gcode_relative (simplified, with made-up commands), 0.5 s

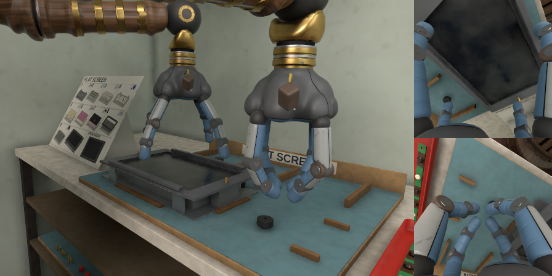R 521 -263 871, 0 0 -100, 24 97 0, 21, tips 0 -22 175, 20 0 174, 0 19 174, -19 0 174. L 549 37 884, 0 0 -100, -97 -24 0, 195, tips 0 116 176, 116 0 177, 0 -116 175, -116 0 177. Camera 145 -500 1026, 66 73 -18, 75 -67 2

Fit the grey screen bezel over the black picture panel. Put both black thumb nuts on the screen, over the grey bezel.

T1 G91 G1 X-0.6 Y20.6 Z-14.9 A0.4 B-0.2 C37.9 S37.5
T1 M100 (thumb) 0.0 -6.8 3.6
T1 M100 (index) 9.0 0.0 4.7
T1 M100 (middle) 0.0 9.6 4.7
T1 M100 (ring) -10.6 0.0 5.0
T2 G91 G1 X99.0 Y33.2 Z-2.9 A0.2 B-0.1 C37.9 S195.4
